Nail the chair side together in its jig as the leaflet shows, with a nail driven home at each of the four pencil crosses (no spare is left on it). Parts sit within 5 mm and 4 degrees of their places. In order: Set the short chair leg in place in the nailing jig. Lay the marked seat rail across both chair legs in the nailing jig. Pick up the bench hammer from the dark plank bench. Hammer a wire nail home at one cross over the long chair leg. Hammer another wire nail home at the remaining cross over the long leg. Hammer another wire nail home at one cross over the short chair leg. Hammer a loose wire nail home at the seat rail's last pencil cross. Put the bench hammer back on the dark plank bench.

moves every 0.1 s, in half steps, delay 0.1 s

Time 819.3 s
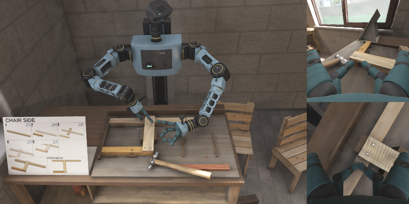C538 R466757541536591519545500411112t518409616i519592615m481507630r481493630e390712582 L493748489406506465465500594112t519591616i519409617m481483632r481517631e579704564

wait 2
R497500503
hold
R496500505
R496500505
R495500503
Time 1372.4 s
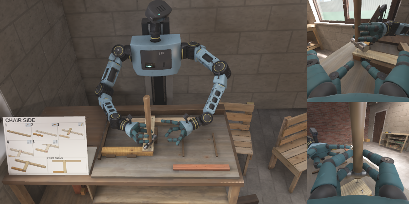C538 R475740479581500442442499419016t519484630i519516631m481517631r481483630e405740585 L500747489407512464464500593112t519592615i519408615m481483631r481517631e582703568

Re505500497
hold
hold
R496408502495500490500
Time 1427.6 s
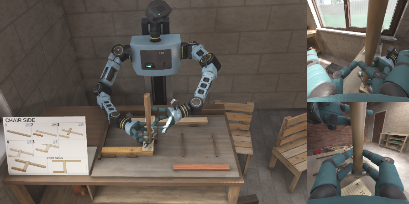C538 R475736480581500441441498419016t519484629i519516630m481517631r481483630e402737584 L484711473407512464464500593112t519592615i519408615m481493630r481507630e564687562

L541506504
L546512511
L544524519
L538538533
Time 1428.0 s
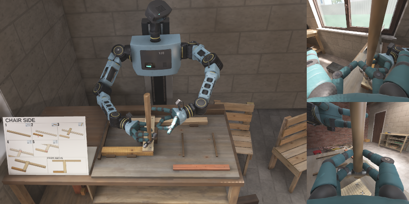C538 R475736480581500441441498419016t519484629i519516631m481517631r481483630e402737584 L491713474407512464464500593112t519592615i519408615m481493630r481507630e569687564

L533550544
L530558552
L528562556
L527562555
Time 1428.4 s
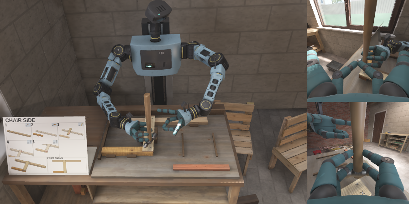C538 R475736480581500441441498419016t519484629i519516631m481517631r481483630e403737584 L496721479408512464464500593112t519592615i519408615m481493630r481507630e577689566

L525562551
L519562540
L508566528
L497568513
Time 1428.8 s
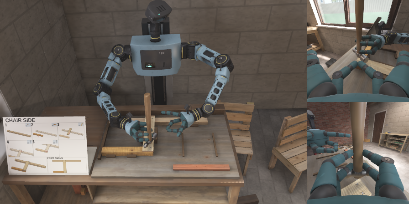C538 R475736480581500441441498419016t519484629i519516631m481517631r481483630e403737584 L501732488407512464464500593112t519592615i519408615m481493630r481507630e585694570

L492566503
L490554499
L493540502
L495522503
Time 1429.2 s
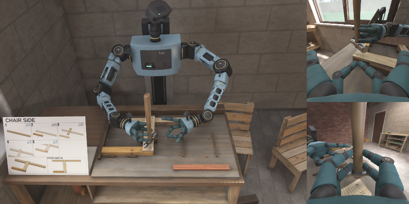C538 R475736480581500441441498419016t519484629i519516631m481517631r481483630e403737584 L500744489407512465464500593112t519592615i519408615m481493630r481507630e583701569

hold
hold
hold
R493440502499500489500
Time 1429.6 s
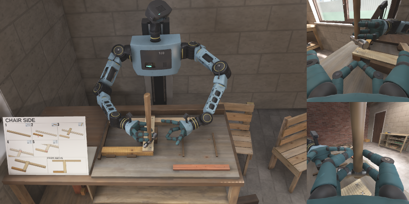C538 R475736480581500441441498419016t519484629i519516631m481517631r481483630e403737584 L500747489407512464464500593112t519592615i519408615m481493630r481507630e582703568

R487416502498500480500
R493536496507500492500e523514498
R504672495513500509500e557540501
R501572498505500504500e524518500
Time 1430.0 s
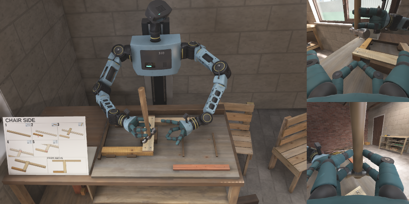C538 R474730479581495441441503419016t519484629i519516631m481517631r481483630e402736584 L500747489407512464464500593112t519592615i519408615m481493630r481507630e582703568

R496396507492500491500e477476493
R498456506497500497500e487490497
R505602504507500511500e535520499
R502548504505500504500e516512500
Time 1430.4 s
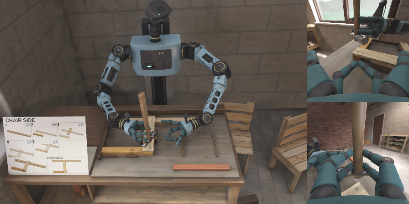C538 R474737479581497441441503419016t519484629i519516631m481517631r481483630e405739584 L499747489407512464464500593112t519592615i519408615m481493630r481507630e582703568

R498390506493500489500e477474493
R499456504498500496500e490490497
R505602504507500511500e535522499
R502548504502500504500e517514502
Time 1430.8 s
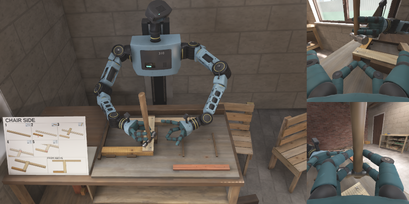C538 R474737479581497441441503419016t519484629i519516631m481517631r481483630e405739584 L500747489407512464464500593112t519592615i519408615m481493630r481507630e582703568

R496390507492500488500e477474493
R499456504498500496500e490490497
R503604503507500511500e535520499
R502548504503500505500e517514499
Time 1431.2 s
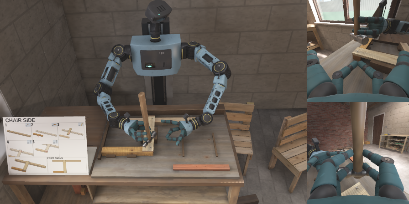C538 R474737479581497441441503419016t519484629i519516631m481517631r481483630e405739584 L500747489407512464464500593112t519592615i519408615m481493630r481507630e582703568

R496388507493500489500e477476493
R499456504498500496500e490490497
R504604501508500509500e535520499
R502548504502500504500e516512500
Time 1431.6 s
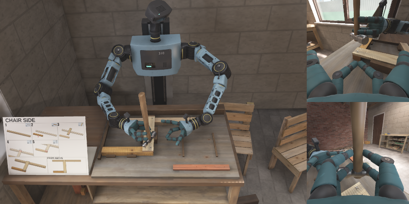C538 R474733479581495441441503419016t519484629i519516631m481517631r481483630e403737584 L500747489407512464464500593112t519592615i519408615m481493630r481507630e582703568

R496388507491500489500e477474493
R498456506497500497500e487490500
R505604504508498509500e535520499
R502550504505500504500e517512499
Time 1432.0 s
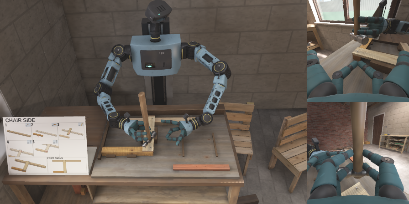C538 R474733479581495441441503419016t519484629i519517631m481517631r481483630e403737584 L500747489407512464464500593112t519592615i519408615m481493630r481507630e582703568

R498388506493500489500e477474493
R499454504497500497500e490490497
R506604502507500511500e535520499
R502548504503500503500e517514502
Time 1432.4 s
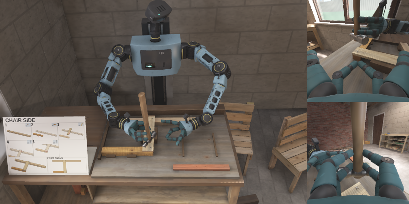C538 R474733479581495441441503419016t519484629i519517631m481517631r481483630e403737584 L500747489407512464464500593112t519592615i519408615m481493630r481507630e582703568

R496388507492500488500e477474493
R498456506497500497500e489490498
R505604504507500511500e534522500
R502550504505500504500e517514499
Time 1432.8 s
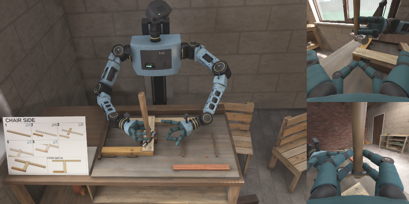C538 R474737479581497441441503419016t519484629i519517631m481517631r481483630e405739584 L500747489407512464464500593112t519592615i519408615m481493630r481507630e582703568

R496388505493500489500e477474493
R497454503497500497500e490488497
R505604504507500511500e535522499
R502550504503500503500e517514502
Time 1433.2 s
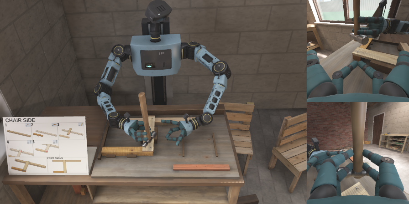C538 R474737479581497441441503419016t519484629i519517631m481517631r481483630e406739584 L500747489407512464464500593112t519592615i519408615m481493630r481507630e582703568

R496390507492500488500e475474492
R499454504498500496500
R506604502507498511500
R502548504503498505500
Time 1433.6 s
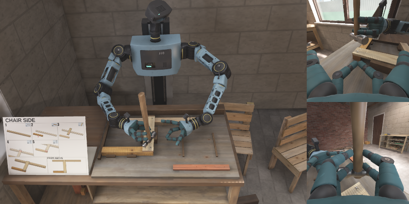C538 R474733479581495441441503419016t519484629i519517631m481517631r481483630e403737584 L500747489407512464464500593112t519592615i519408615m481493630r481507630e582703568

R496390507493500489500e477474493
R498456506498500496500e486488498
R505604504508500509500e533518499
R502550504502500504500e516514500
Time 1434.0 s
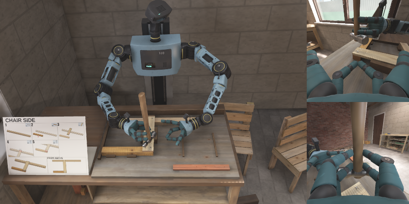C538 R474737479581497441441503419016t519484629i519517631m481517631r481483630e406739584 L500747489407512464464500593112t519592615i519408615m481493630r481507630e582703568

R498388506491500489500e477476493
R499456504497500497500e490490497
R506604502508500509500e535520499
R502548504505500504500e517512502
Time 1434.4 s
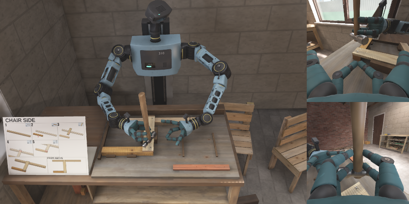C538 R474733479581495441441503419016t519484629i519517631m481517631r481483630e403737584 L500747489407512464464500593112t519592615i519408615m481493630r481507630e582703568

R496376507492500488500e472470492
R498384509494500492500
R505502510502498504500
R506588505508500509500
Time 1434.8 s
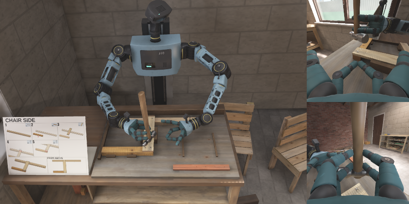C538 R474730479581494441441503419016t519484629i519517631m481517631r481483630e402736584 L500747489407512464464500593112t519592615i519408615m481493630r481507630e582703568

R504584501
R502550501
R500526503
R500510506
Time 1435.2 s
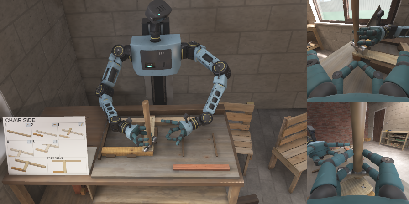C538 R475744479581500441441504419016t519484629i519517631m481517631r481483630e406740585 L500747489407512464464500593112t519592615i519408615m481493630r481507630e582703568

hold
hold
hold
R495410503494500492500e478476492
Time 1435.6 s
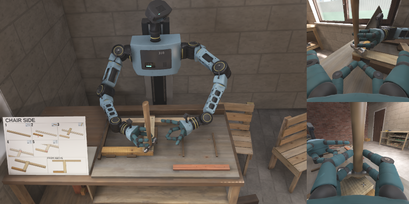C538 R475745479581499441441503419016t519484629i519517631m481517631r481483630e407741585 L500747489407512464464500593112t519592615i519408615m481493630r481507630e582703568

R490354505490500487500e465462489
R496472502498500499500e498490493
R504636501510498513500e545526499
R503562500503498505500e521514500
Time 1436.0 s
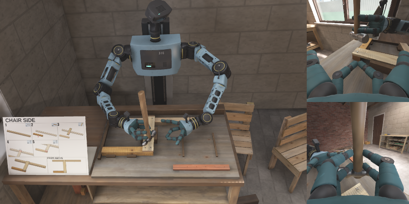C538 R474736479581497441441503419016t519484629i519517631m481517631r481483630e403737584 L499747489407512464464500593112t519592615i519408615m481493630r481507630e582703568

R498394506493500489500e477476493
R499456504498500496500e489490498
R505602504508500509500e534520500
R502548504502500504500e517514502
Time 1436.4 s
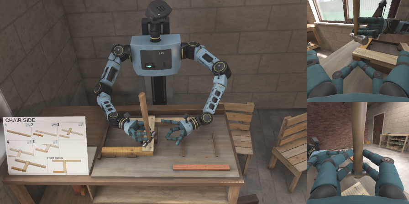C538 R474742479581499441441503419016t519484629i519517631m481517631r481483630e406739584 L499747489407512464464500593112t519592615i519408615m481493630r481507630e582703568

R496388507491500489500e475476495
R499456504497500497500e489490498
R505604504508500509500e535520499
R502548504505500504500e517512502
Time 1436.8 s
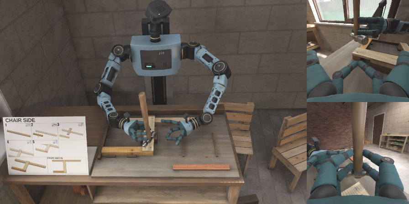C538 R474737479581497441441503419016t519484629i519517631m481517631r481483630e403737584 L500747489407512464464500593112t519592615i519408615m481493630r481507630e582703568

R496388507492500488500e477474493
R499456504497500497500e489490498
R505606504507500511500e535522499
R502550504505500504500e517514502
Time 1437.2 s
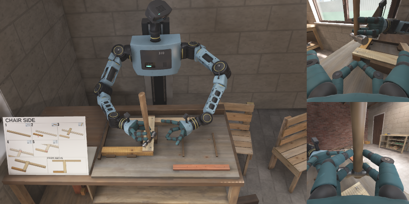C538 R474737479581497441441503419016t519484629i519517631m481517631r481483630e403737584 L500747489407512464464500593112t519592615i519408615m481493630r481507630e582703568

R496388507492500488500e477476493
R499454504498500496500e490490497
R506604502507498511500e535520499
R502550504505498504500e516512500
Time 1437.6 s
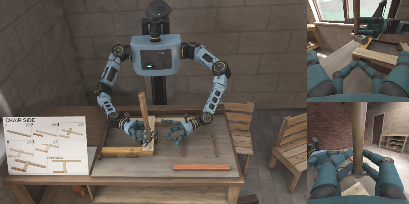C538 R474737479581497441441503419016t519484629i519517631m481517631r481483630e404737584 L500747489407512464464500593112t519592615i519408615m481493630r481507630e582703568

R496390507492500488500e475474495
R498454506498500496500e489490498
R505602504507500511500e537520500
R502550504503500505500e517514502
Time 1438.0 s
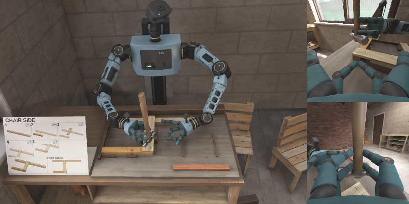C538 R474737479581497441441503419016t519484629i519517631m481517631r481483630e403737584 L499747489407512464464500593112t519592615i519408615m481493630r481507630e582703568

R498390506491500489500e477476493
R499454504497500495500e489490498
R505604504508500509500e535520499
R502548504505500504500e517512502
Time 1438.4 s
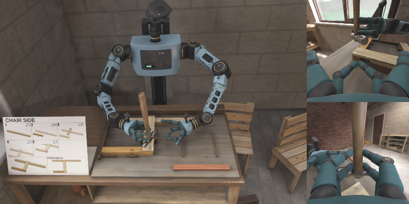C538 R474742479581498441441503419016t519484629i519517631m481517631r481483630e406739584 L499747489407512464464500593112t519592615i519408615m481493630r481507630e582703568

R496390507492500491500e477476493
R499454504497500497500e489490498
R505604504507498511500e535520499
R502548504503500503500e517514502
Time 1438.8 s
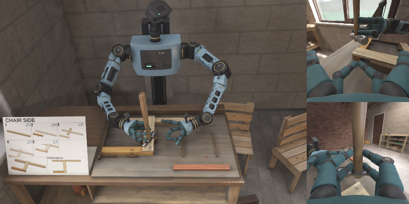C538 R474742479581499441441503419016t519484629i519517631m481517631r481483630e406739584 L499747489407512464464500593112t519592615i519408615m481493630r481507630e582703568

R496390507492500488500e477476493
R499454504498500496500e489490498
R506604502508500509500e535520499
R502550504505500504500e516512500
